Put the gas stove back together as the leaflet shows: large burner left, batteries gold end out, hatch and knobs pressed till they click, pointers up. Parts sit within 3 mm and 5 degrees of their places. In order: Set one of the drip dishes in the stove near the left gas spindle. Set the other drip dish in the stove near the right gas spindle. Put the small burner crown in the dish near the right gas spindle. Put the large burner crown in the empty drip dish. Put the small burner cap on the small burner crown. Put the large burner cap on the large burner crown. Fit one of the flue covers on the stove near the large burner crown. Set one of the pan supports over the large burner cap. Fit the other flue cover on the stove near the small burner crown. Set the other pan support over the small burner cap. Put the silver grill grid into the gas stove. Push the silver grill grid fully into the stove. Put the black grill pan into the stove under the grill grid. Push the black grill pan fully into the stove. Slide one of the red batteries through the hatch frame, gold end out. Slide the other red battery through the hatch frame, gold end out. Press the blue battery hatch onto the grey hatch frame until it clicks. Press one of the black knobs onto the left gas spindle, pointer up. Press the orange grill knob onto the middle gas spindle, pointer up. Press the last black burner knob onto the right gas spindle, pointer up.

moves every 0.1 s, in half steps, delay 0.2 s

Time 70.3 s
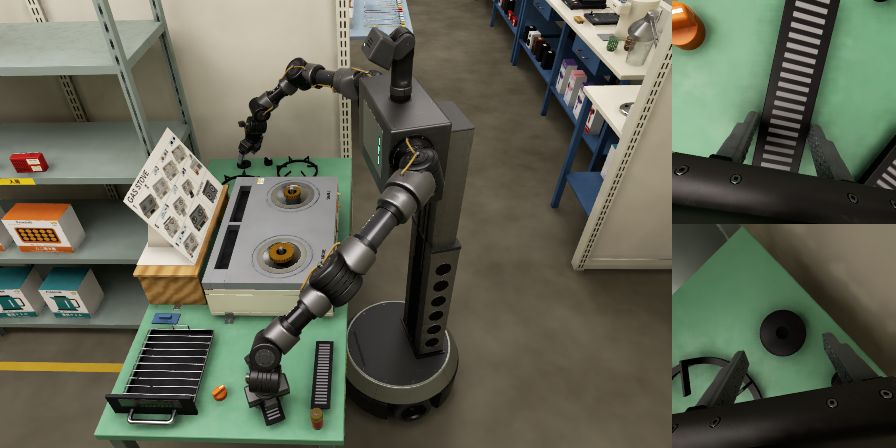C540 R386802723463590523553500585086e459698711 L444812426489596527593500537054e494710446

R493514503 L500480500500500500490
R484530509 L500458500500500500490
R479540512 L500458500
R481540512
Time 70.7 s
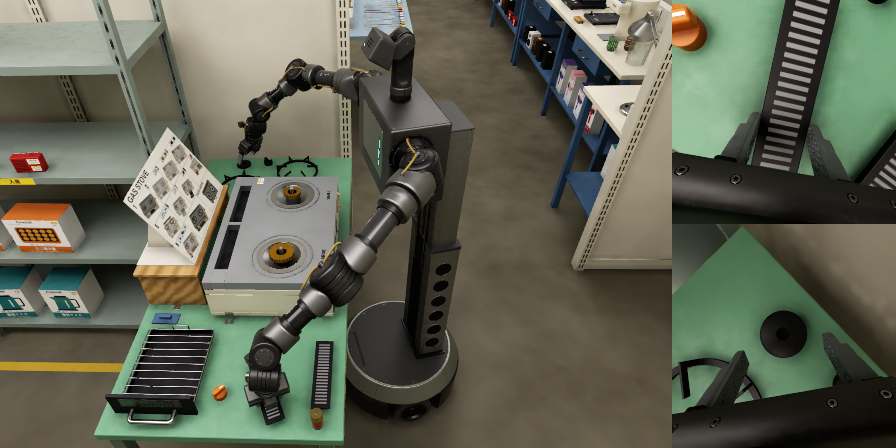C540 R385803723463590523553500585086e459699710 L444809426489596527593500538053e494709445

R486534509
R489526506
R493516503 L500498500
hold
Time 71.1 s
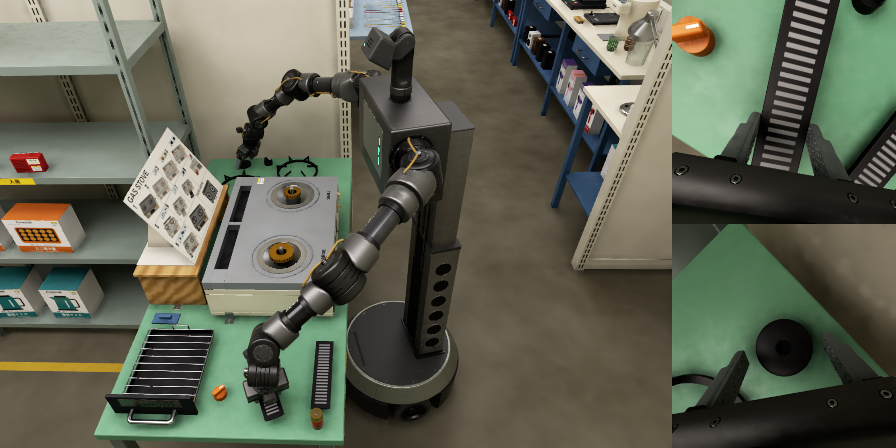C540 R382811725463590523553500585086e455706704 L443805426489596527593500537053e496705442

hold
hold
hold
R500500500500500500460
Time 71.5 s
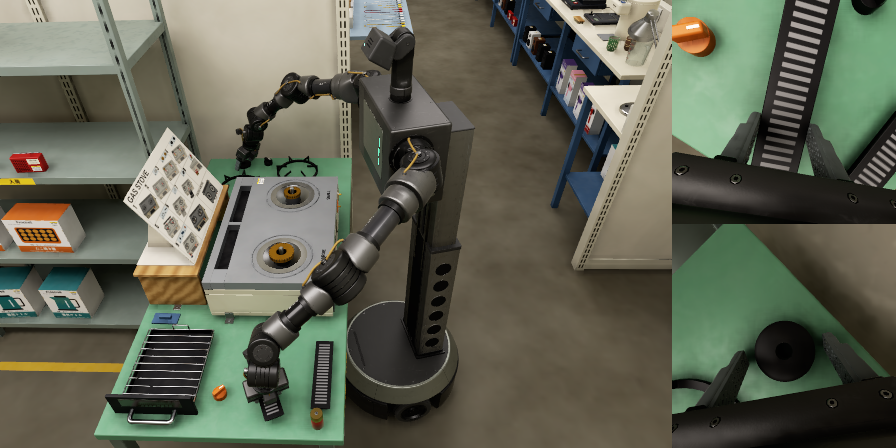C540 R381812725463590523553500585086e454709702 L444805426489596527593500537053e496704442

R500500500500500500460
R502500500500500500460
R502498500500500500460
R500498500500500500460
R500500500500500500490
R500488498500498500490
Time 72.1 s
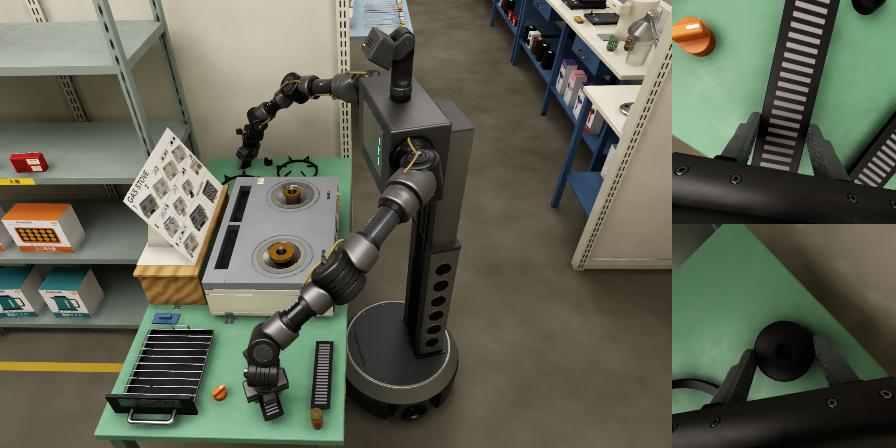C540 R381812725463590523553500585065e454708702 L443805426489596527593500537053e496704442

R503458495500496498490
R511430486499486494500
R528416467498470489500
R543414446497454485500
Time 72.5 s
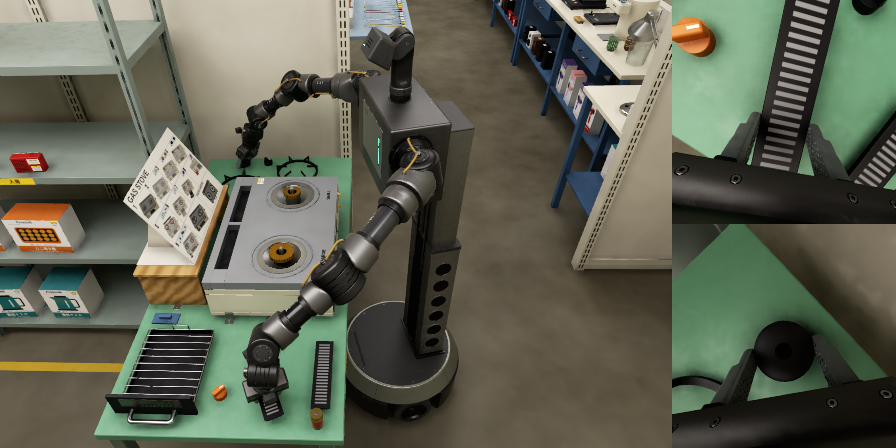C540 R381809725463590523552500585065e454706704 L443805426489596527593500537053e496704442

R549416433496448483500
R551422427495446485500
R552428423495446487500
R555432418494444489500
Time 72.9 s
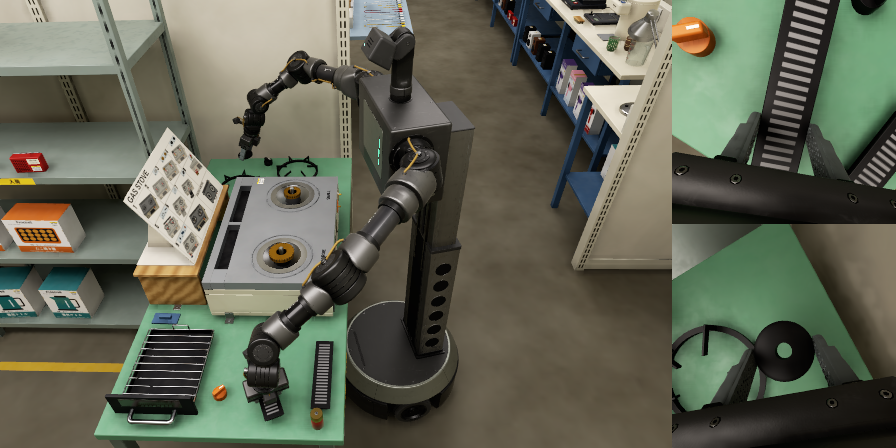C540 R388792715466593512527498596065e462691714 L444805426489596527593500537053e496704442

R557436416494444489500
R558438414496442491500
R558442412495442493500
R558444410495442495500
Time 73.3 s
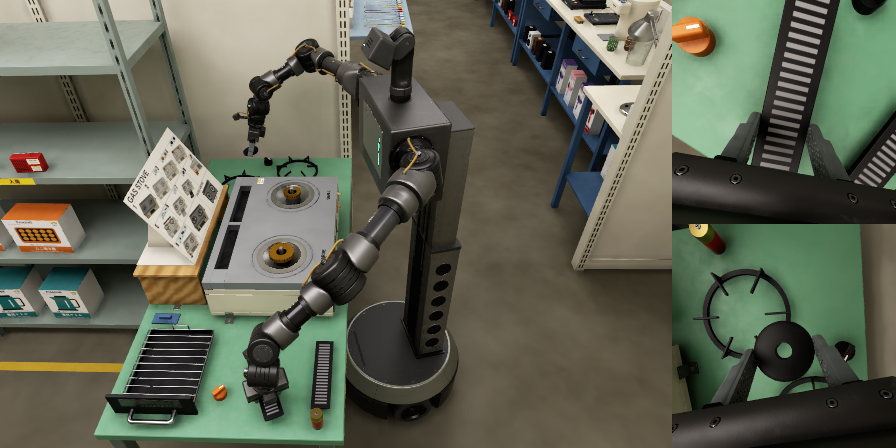C540 R399778699472596497489500599065e469683721 L443805426489596527593500537053e496704442

R559448408493442494500
R559452406495440495500
R559456406495440497500
R560458405494440499500
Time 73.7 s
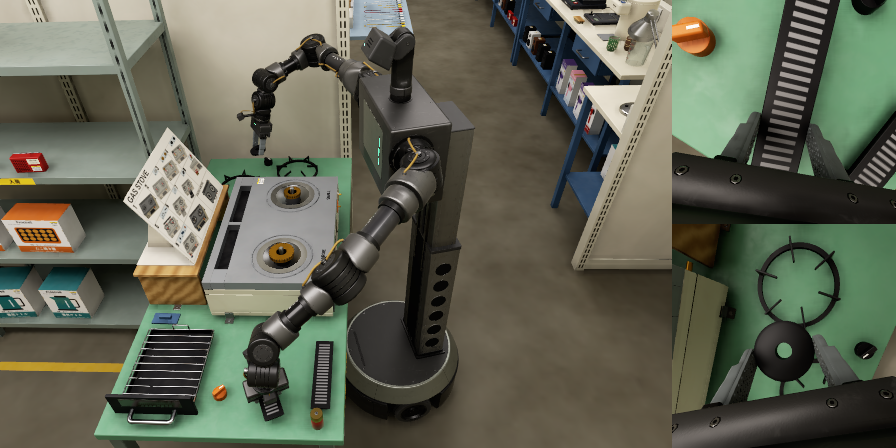C540 R411767681479597484450504587065e474679723 L444805426489596527593500537053e496704442

R560460403494440499500
R561464401494440501500e476476480
R561468401492438500500
R561474401492440500500
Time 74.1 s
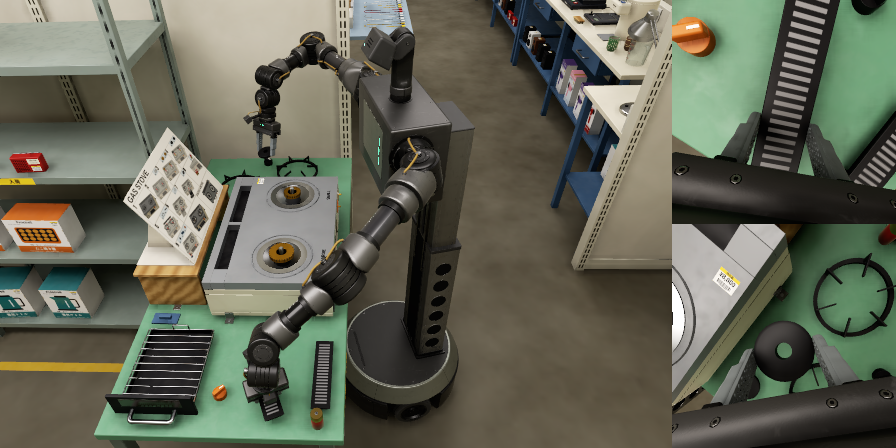C540 R423758662489596474420507559065e472676722 L444805426489596527593500537053e496704442

R559480398491438502500
R557488398491438504500
R557494400489440502500
R555502397489440504500e439490440
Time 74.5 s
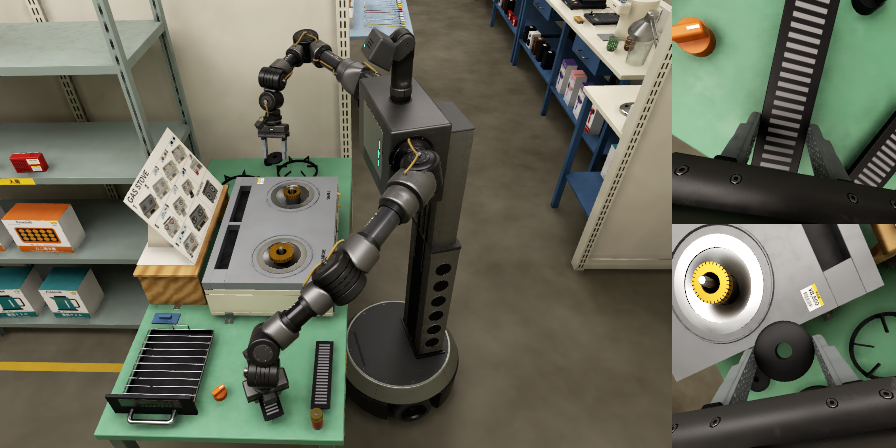C540 R435753642500595467402507520065e465672716 L443805426489596527593500537053e496704442

R551512398487442503500e437498433
R545522405487444503500e438508427
R536528420487452503500 L500500500
R525526444489464504500
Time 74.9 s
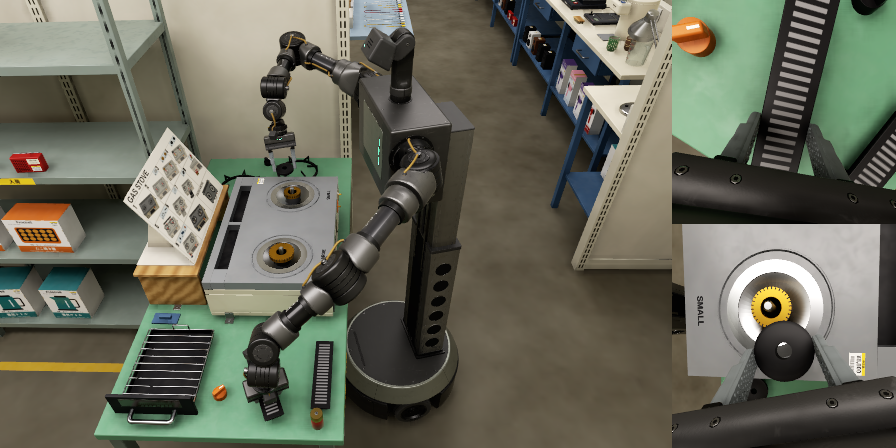C540 R446753622512592463403504478065e452671704 L443805426489596527593500537053e496704442

R512514472
R504502493498494502500
hold
hold
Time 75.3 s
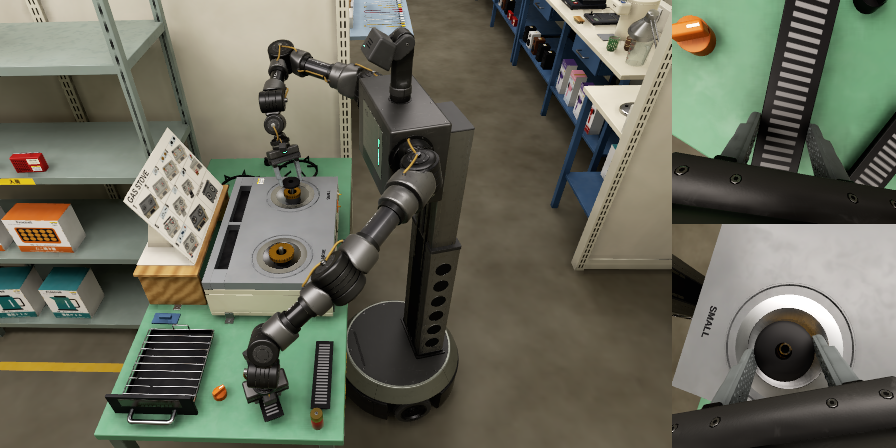C540 R451758609520590461411500454065e445674694 L443806426489596527593500537053e496705442

R500500500
R500504500
R500510502
R502512502502500500500
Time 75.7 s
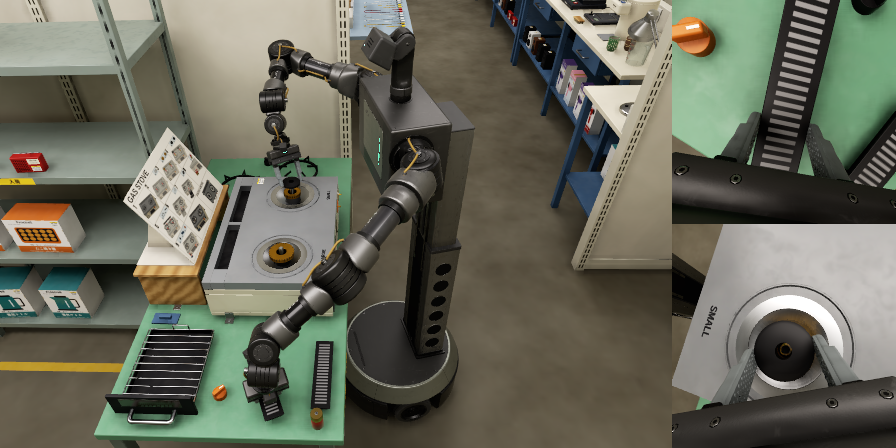C540 R451757609520590461412499453065e445674694 L443805426489596527593500537053e496705442

R502512502
R502510500502500500500
R500510500
R500510500
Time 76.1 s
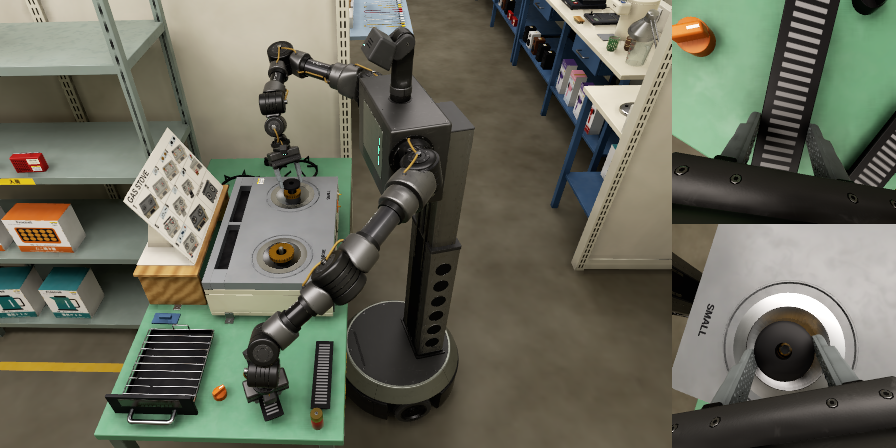C540 R451760610520590462412500453065e444675694 L443805426489596527593500537053e496705442

R500512502
R500512502
R500510500
R502510500
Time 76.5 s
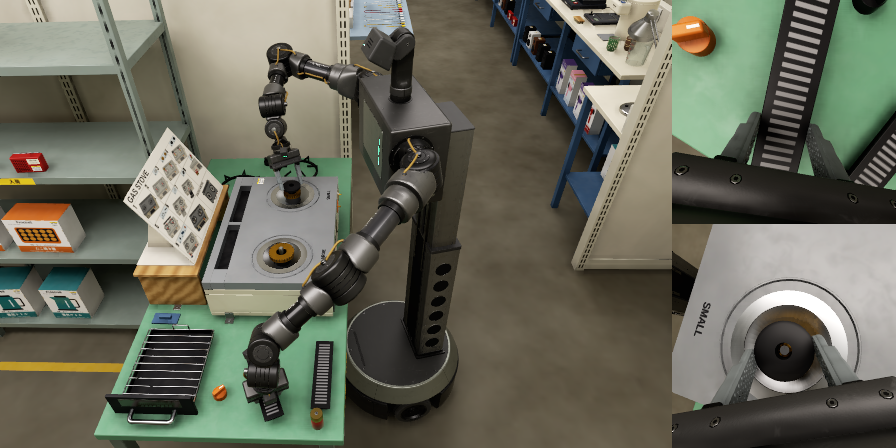C540 R451762610520591463412500453065e444677693 L443805426489596527593500537053e496705442

R502510500
R500510500
R500510500
R500512500
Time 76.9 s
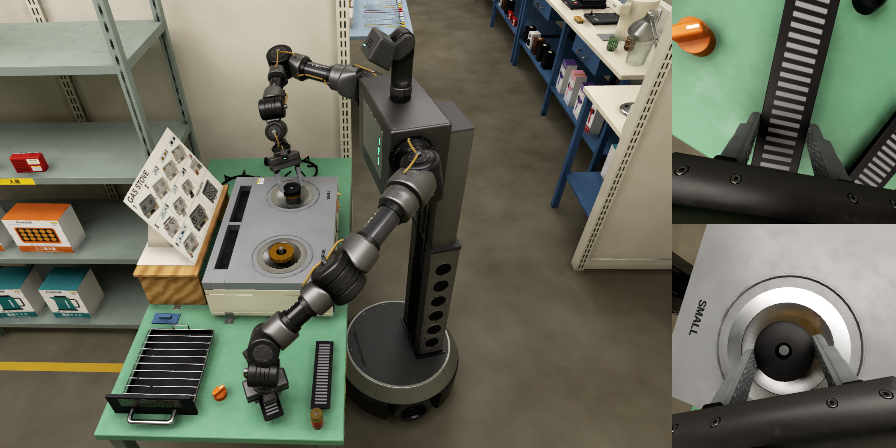C540 R451764610520591463412500453065e443678693 L443805426489596527593500537053e496705442

R500512500
R500508500
R500498500
hold
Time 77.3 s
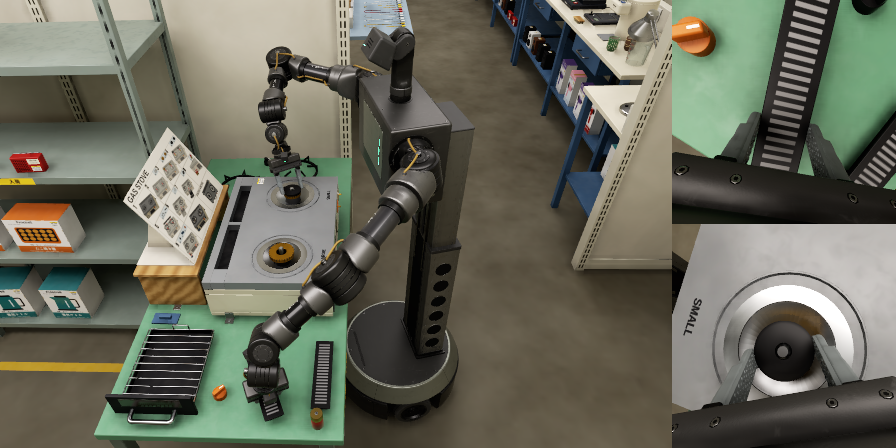C540 R451766610520591463412500453065e443680692 L443805426489596527593500537053e496705442

hold
R502500502
hold
hold
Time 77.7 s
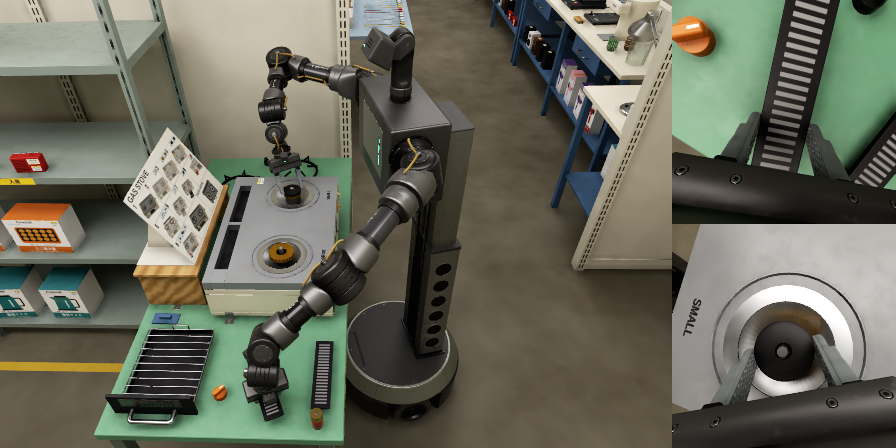C540 R451766609520591463412500453065e443680692 L443805426489596527593500537053e496705442

hold
R500500500500500500510
hold
hold
hold
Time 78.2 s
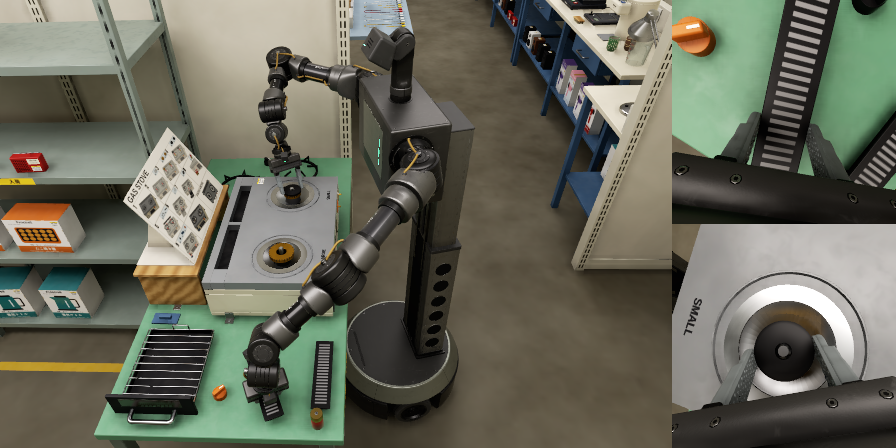C540 R451766610520591463412500453065e443680693 L443805426489596527593500537053e496705442

R500494502
R499480504
R496466507
R496460507
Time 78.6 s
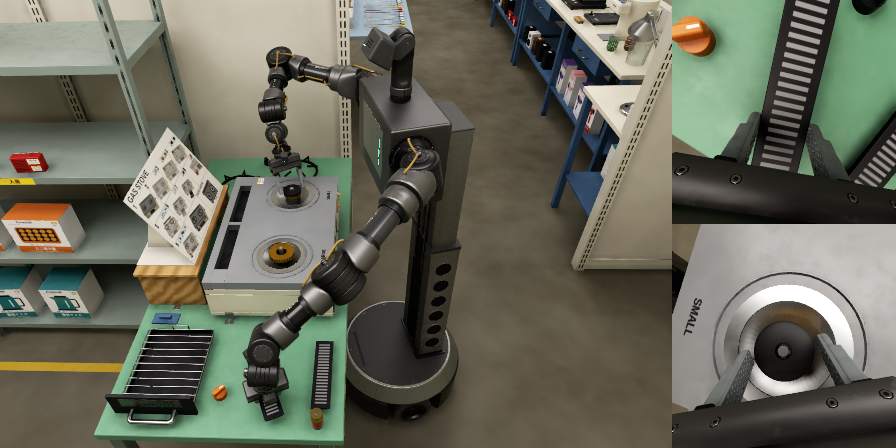C540 R451766610520591463412500453075e443680693 L443805426489596527593500537053e496705442

R491460521502500500529
R476460552503502503500
R466464583503502505500
R466472599503502505500
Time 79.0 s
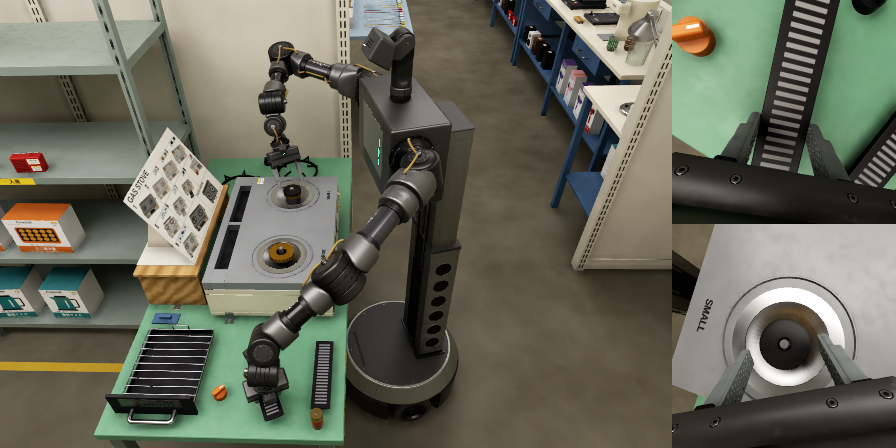C540 R450759612519591463412500453075e445675695 L443805426489596527593500537053e496705442

R475486605503502503500e562490565
R490506604503502503500
R506528595503502503500
R524550587503500503500
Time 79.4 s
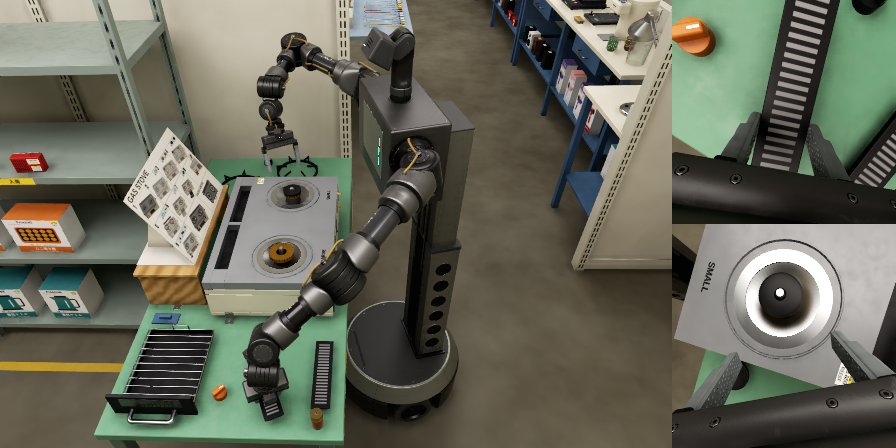C540 R444753628516592464411498454104e457672709 L443805426489596527593500537053e496705442

R536566578
R545576565
R550580554
R553582546498500498500
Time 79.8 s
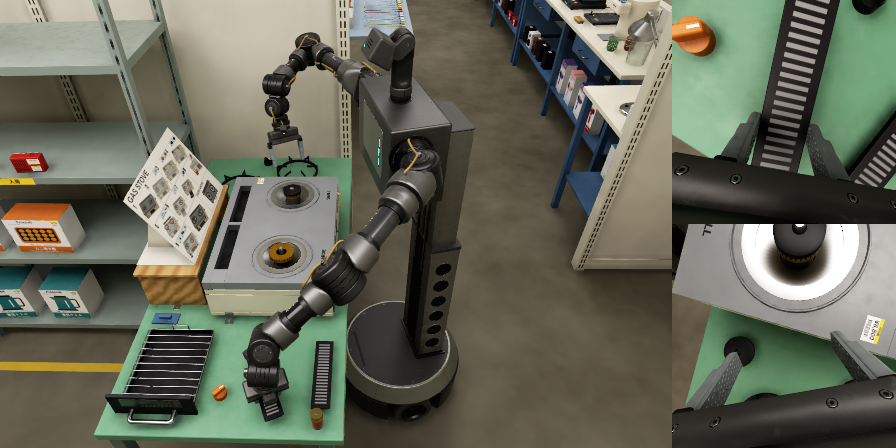C540 R446760647514593466411497455104e470678721 L443805426489596527593500537053e496705442

R557582541
R557582539497500497500
R557582537497498497500
R560582536497498495500
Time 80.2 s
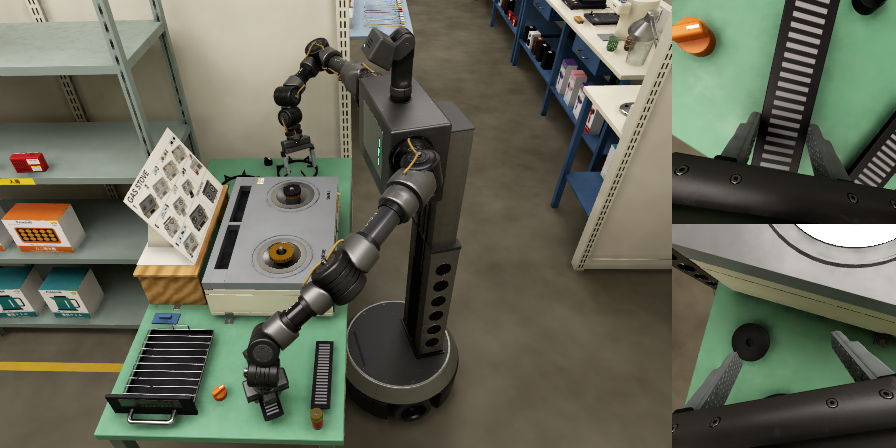C540 R458779659516592465411498455104e479686727 L443805426489596527593500537053e496705442

R556578533495498495500
R547564527
R535546518497498497500
R519524508
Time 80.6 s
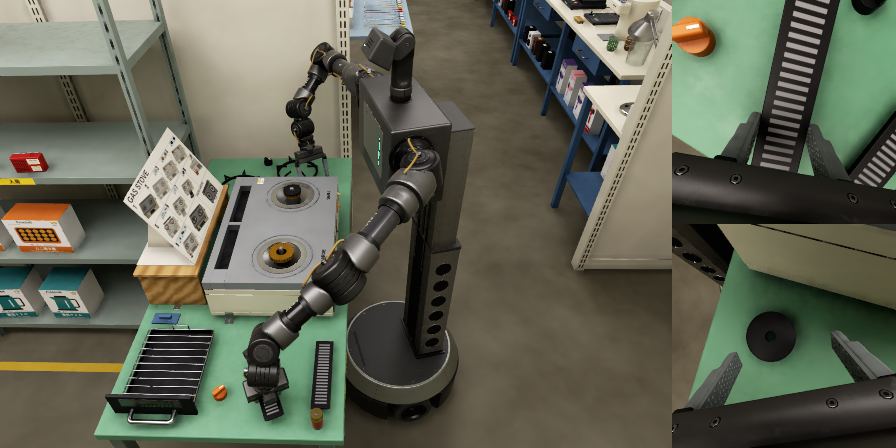C540 R468794665519591463411500454104e484691729 L444805426489596527593500537053e496705442

hold
hold
hold
hold
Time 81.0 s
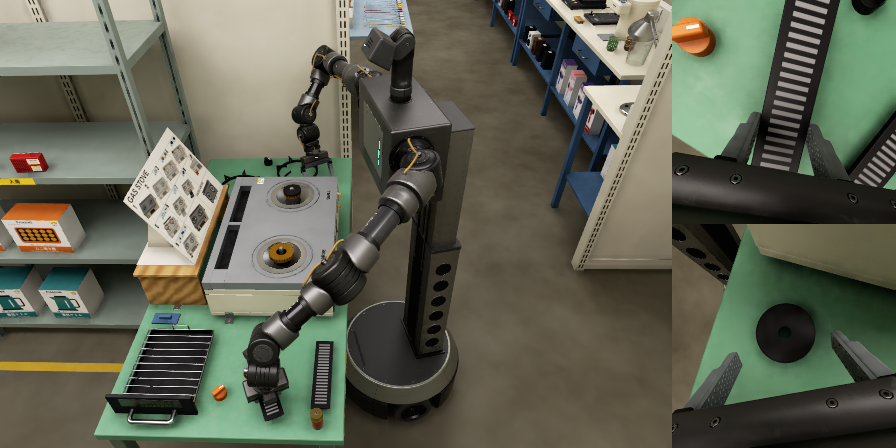C540 R474802668521590461412500453104e485693729 L443805426489596527593500537053e496705442

R502516490
R506532483
R509542479
R508538481
R507532487
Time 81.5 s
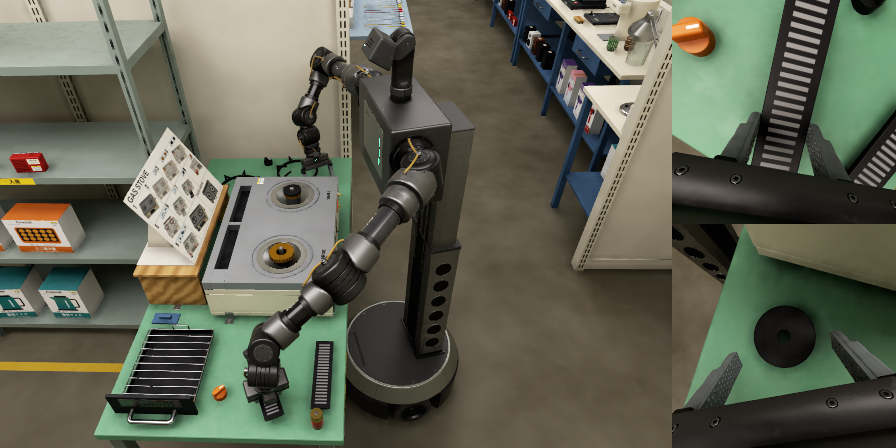C540 R475805666521590462412500453104e482695728 L444805426489596527593500537053e496705442

R506524491
R505512495
hold
R500500500
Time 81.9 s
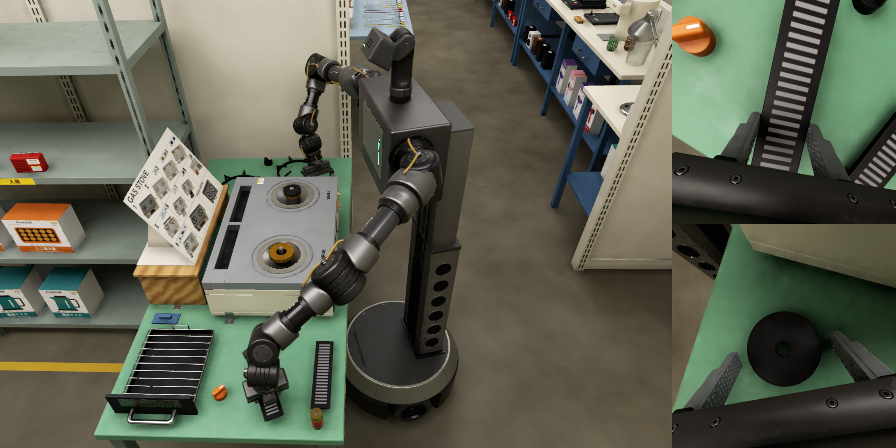C540 R476812663521590462412500453104e477699725 L443805426489596527593500537053e496705442

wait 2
R502500500500500500460
R502500500500500500460
R500500500500500500460
R500500500500500500460
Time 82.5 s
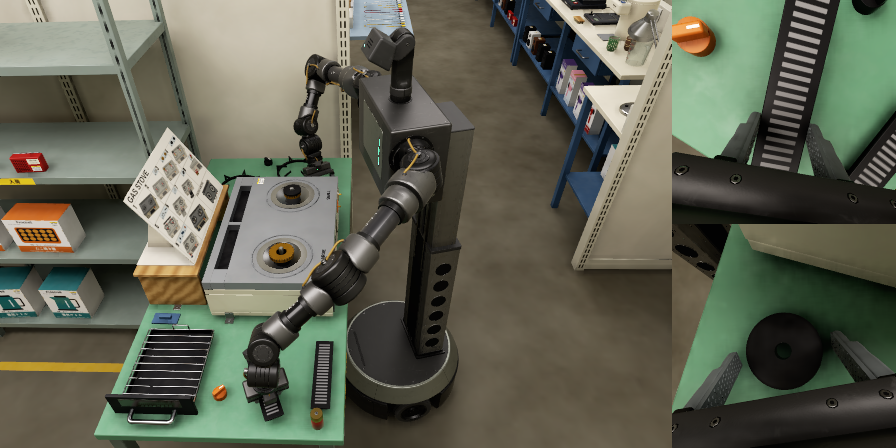C540 R476812663520590462412500453104e477699724 L443805426489596527593500537053e496705442

R500500500500500500460
R500500500500500500490
R500480500500500498490e516496510
R500446500501502496490e531482519
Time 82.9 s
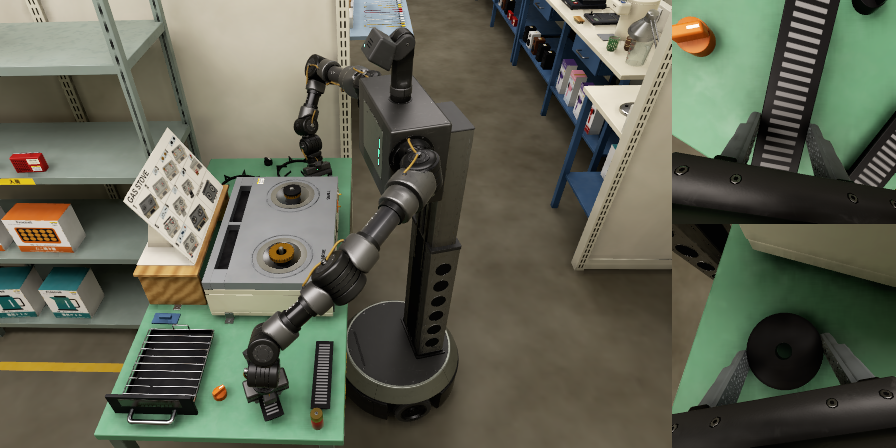C540 R476812663520590462412500453082e477699724 L443805426489596527593500537053e496705442

R498414498500502490500e530466521
R497392493502502482500e517462514
R495384487502502474500
R493380478502502472500
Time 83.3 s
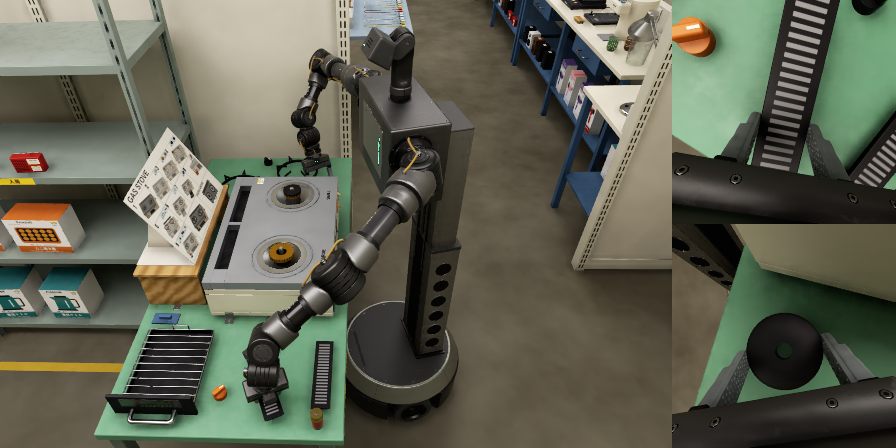C540 R476800663524589462411504454082e482696727 L443805426489596527593500537053e496705442

R493384468502502472500
R492386459504502474500
R491392449504502474500
R489398436501502476500
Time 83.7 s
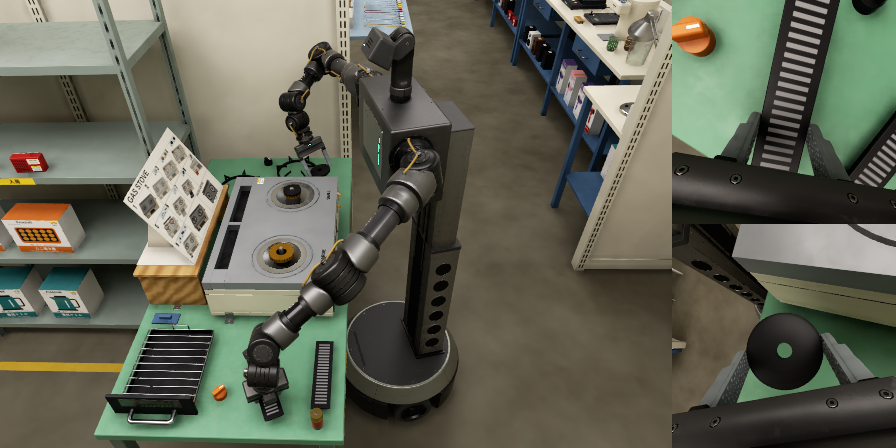C540 R475776658539584463413521456082e481690728 L443805426489596527593500537053e496705442

R488406424500502480500e437470462
R484414415501502484500e433470451
R484426406501502486500e428470443
R485438400501502488500
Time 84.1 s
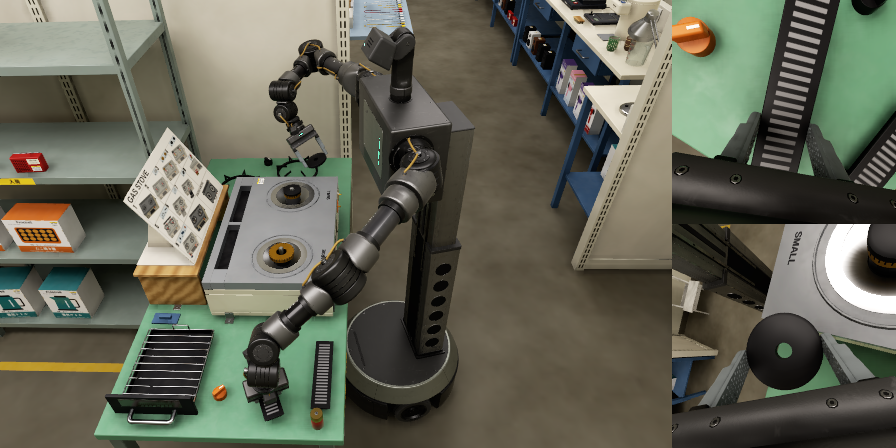C540 R473758647550579463416534458082e471684722 L443805426489596527593500537053e496704442

R482448396500500492500
R481456391499500496500
R482468387
R480478385
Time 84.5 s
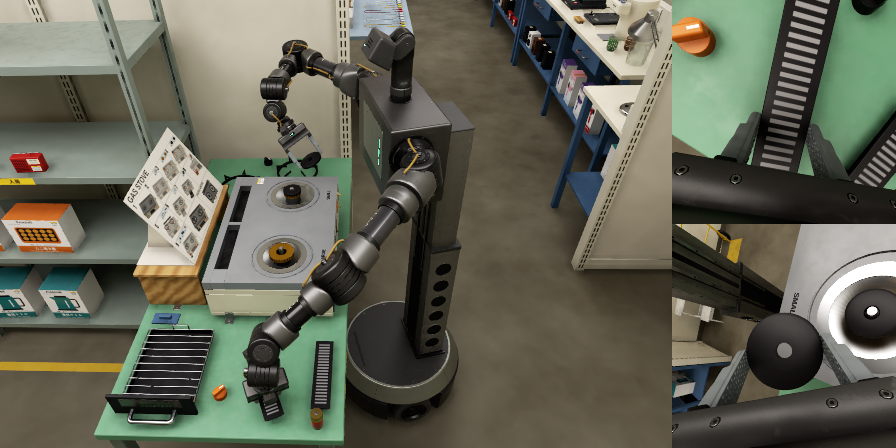C540 R469744624556575464419541459082e456679709 L443805426489596527593500537053e496705442

R480486385497500503500e438492407
R478494385498500508500e444490400
R478500385497500512500e451496397
R476506384497500514500e458500395
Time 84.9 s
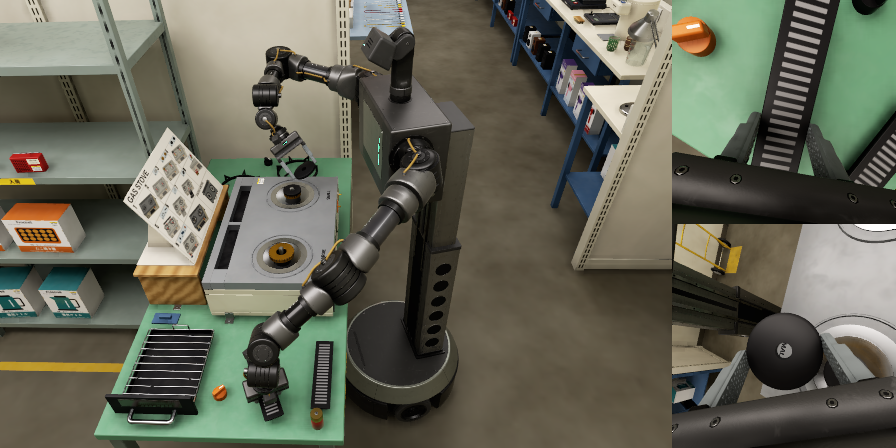C540 R465740601556575464419541458082e442677690 L443805426489596527593500537053e496704442

R476512384497500516500e464498392
R474520384498500518500e472496383
R474524386498498520500
R472528385497498522500
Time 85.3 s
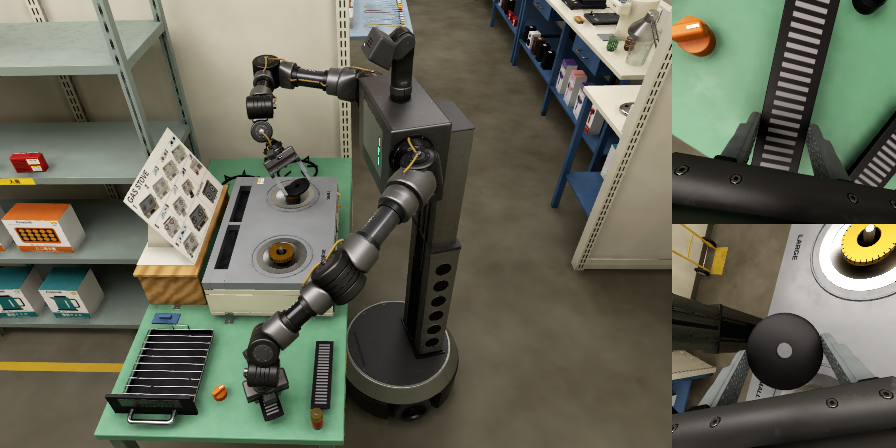C540 R460741577549579463416532457082e433676668 L443805426489596527593500537053e496705442

R471532387497498524500
R471538391496498526500
R470542395496498526500
R471544399496498526500
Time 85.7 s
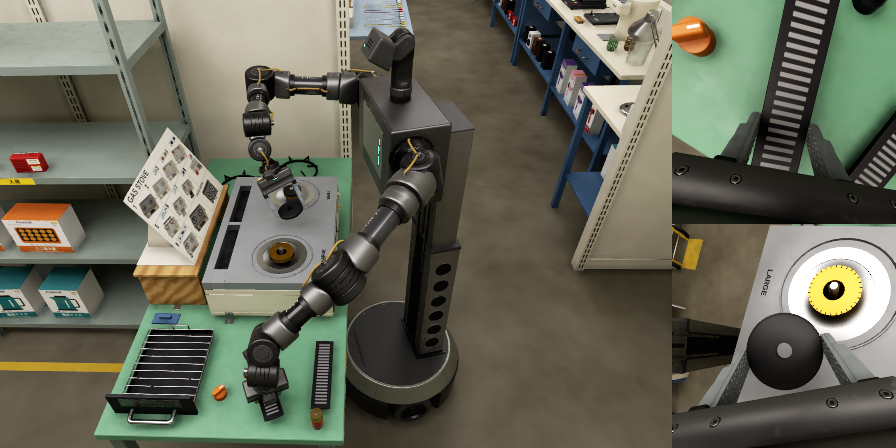C540 R455747553538585463413519455082e429676644 L443805426489596527593500537053e496705442

R472540412497498524500
R477534429498498520500e516496426
R483524455499500514500e513490452
R490512481498500510500
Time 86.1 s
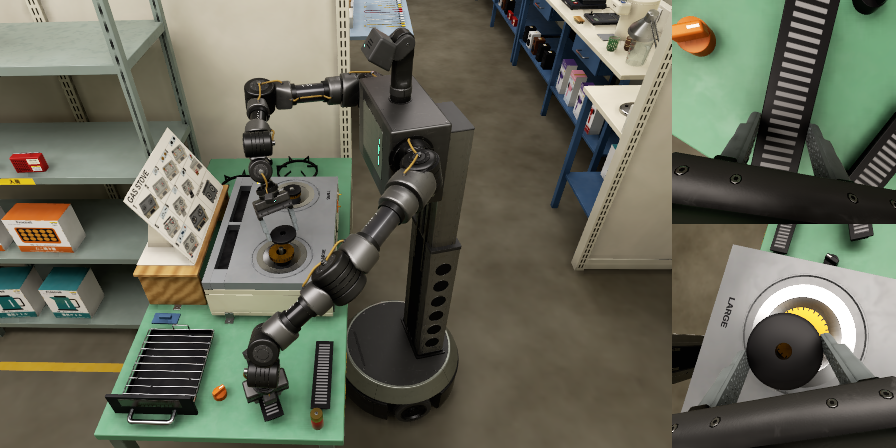C540 R450755534525589462412505453082e432678622 L443805426489596527593500537053e496705442

R494504501499500504500
hold
hold
hold
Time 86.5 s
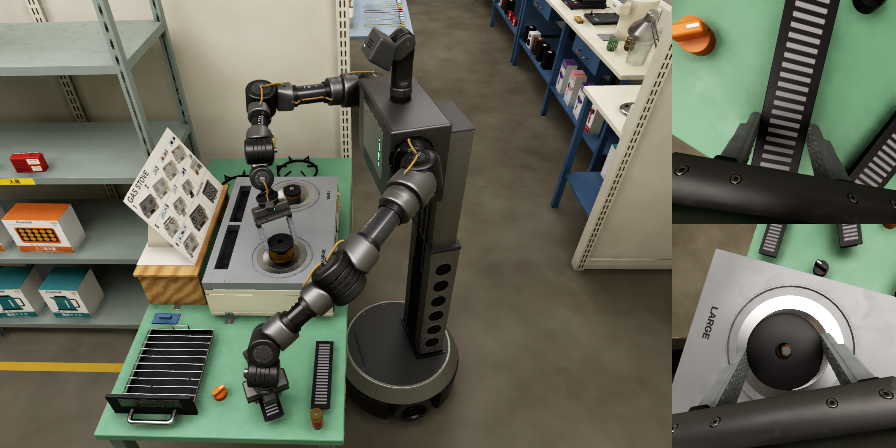C540 R448758529520590462412500453082e433677616 L443805426489596527593500537053e496705442

hold
R500502500
R500506502
R500510502
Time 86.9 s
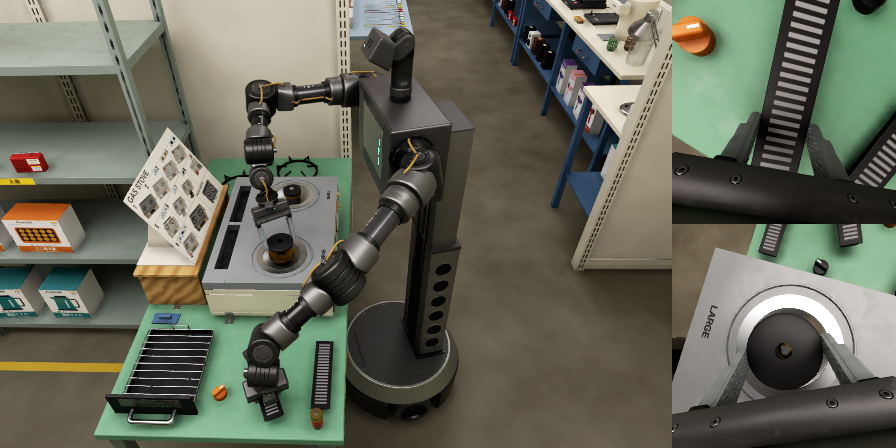C540 R448758529520590462412500453082e433677616 L443805426489596527593500537053e496705442

R500510500
R500510500
R502510500
R502512500
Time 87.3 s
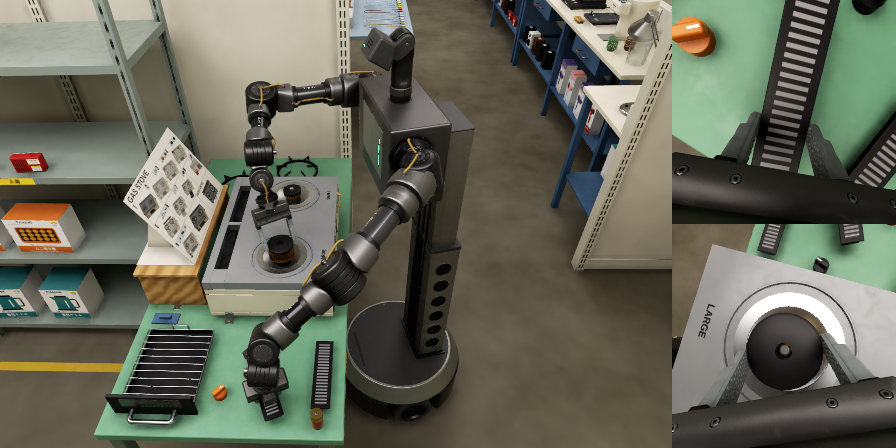C540 R448760529520590462412500453082e433678616 L443805426489596527593500537053e496705442

R502510502
R500510502
R500510502
R500510500
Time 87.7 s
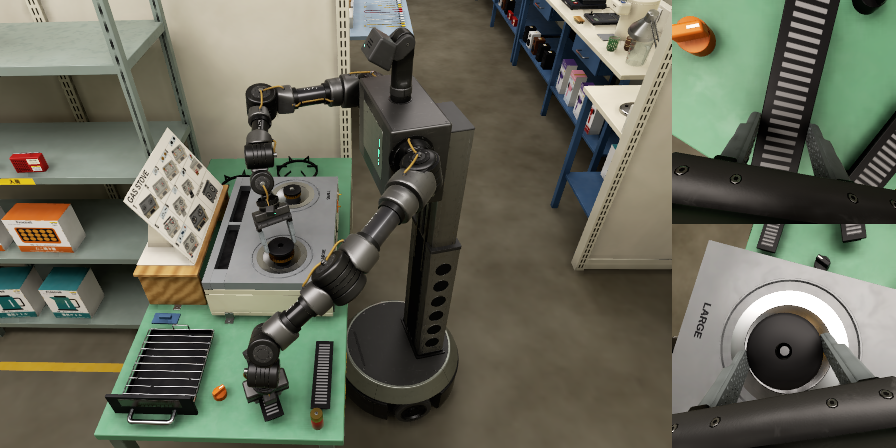C540 R448762530520590462412500453082e433680615 L443805426489596527593500537053e496705442

R500510500
R500510500
R500510502
R502510502
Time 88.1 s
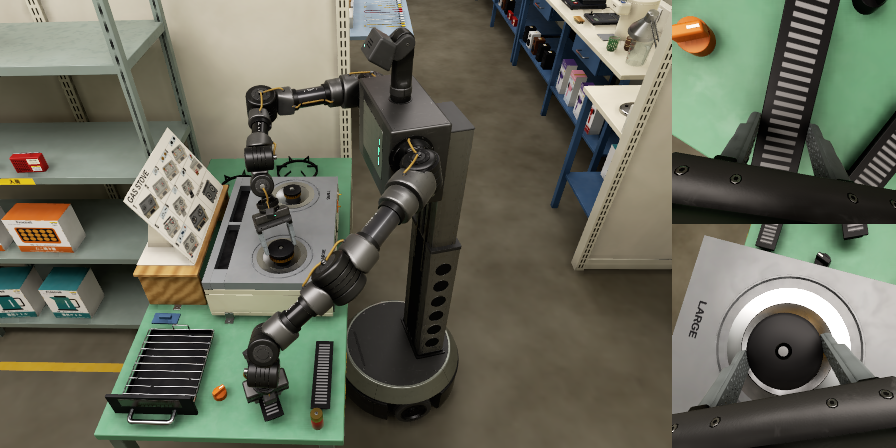C540 R448765529520590462412500453082e433682615 L443805426489596527593500537053e496705442

R502510502
R502508500
R500498500
hold
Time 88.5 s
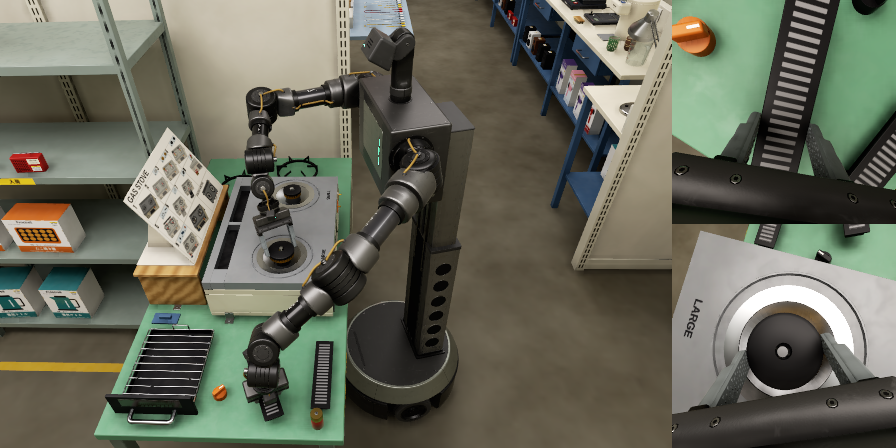C540 R448766530520590462412500453082e433683615 L443805426489596527593500537053e496705442

R500498500
hold
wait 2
R500500502500500500511
hold
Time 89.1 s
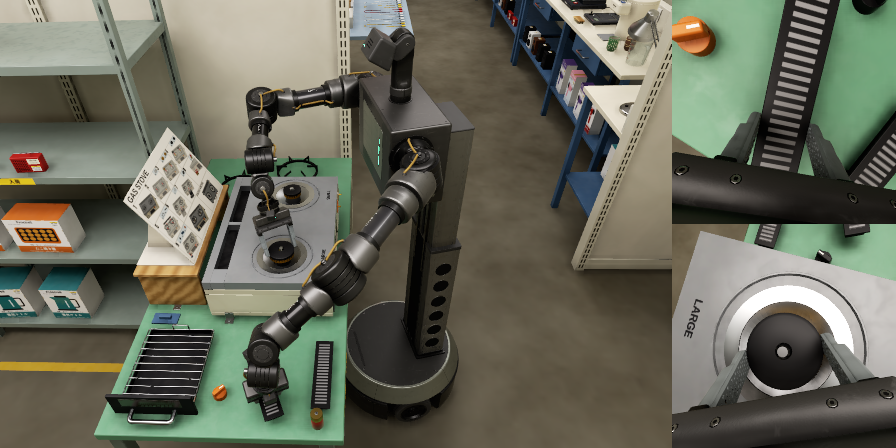C540 R448766530520590462412500453082e433683615 L443805426489596527593500537053e496705442

hold
R502500500
R502498500 L500494502
R499486504 L490462516500502500500
R497470505 L479424532500506500500
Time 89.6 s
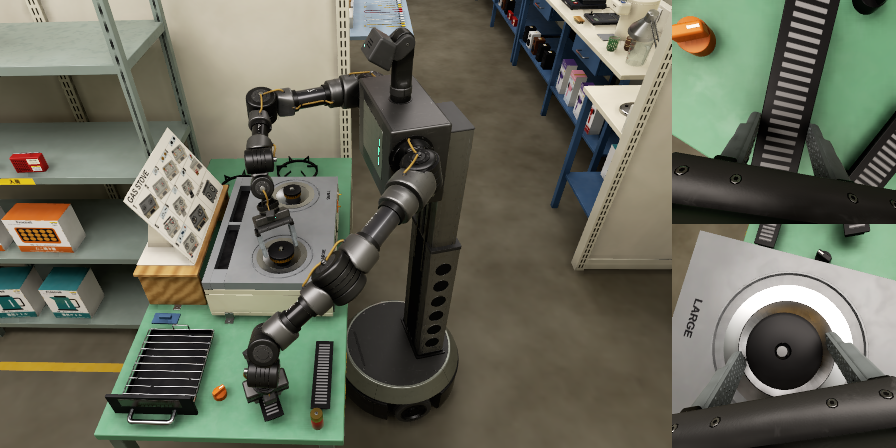C540 R448766530520590462412500453093e433683615 L443805426489596527593500537053e496705442

R496460509 L471402547502508500500
R497460516502502500500 L471402557502508500500
R486466546508520493500 L471408565502508498500
R476470583515540489460 L471414569502508498500
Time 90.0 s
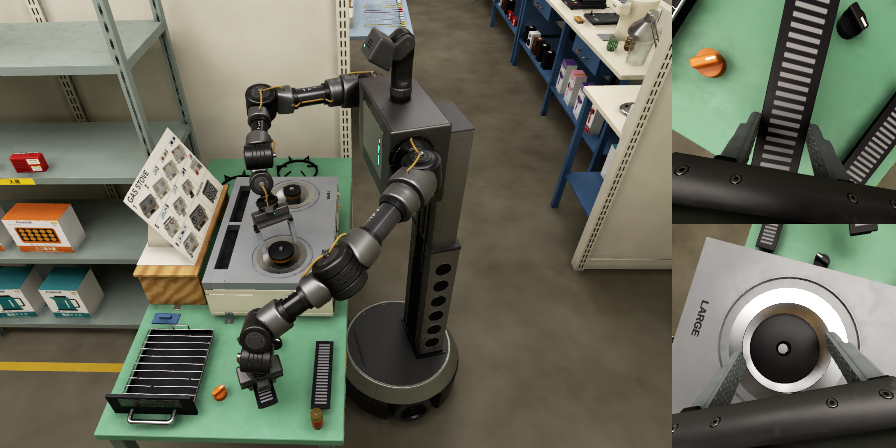C540 R447761530520590462412500453093e433680616 L440793431489596528594500534053e497695439

R468474608519552486460 L469420577502508500500
R469474614521554486460 L470424583500508500500
R471474614521556488460 L468430589500508500500e480454516
R471476612519554488460 L470436590502508500500
